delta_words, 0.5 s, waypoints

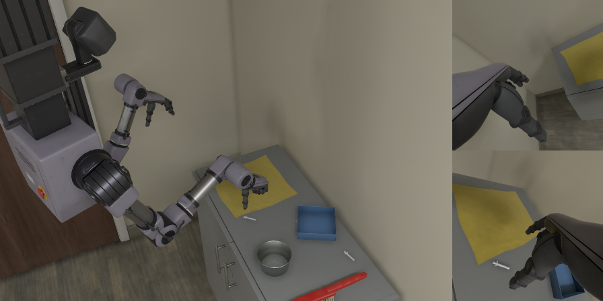R 4 1342 1392, 0 100 -1, 53 0 85, 65, tips 15 -8 124, 25 101 126, 5 44 75, -11 40 66, -27 37 60. L -353 1171 1700, 0 100 0, -75 0 -66, 96, tips 15 12 123, 26 -105 124, 5 -106 125, -16 -106 122, -40 -102 103. Base. Camera 1453, -4 62 78, 100 7 0

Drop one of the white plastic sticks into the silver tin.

R left 3 down 11 near 12 ccw 10 close 30t500521488i498479487m500499501r500500501l500500500 L away 1 tipaway 0 B500500500
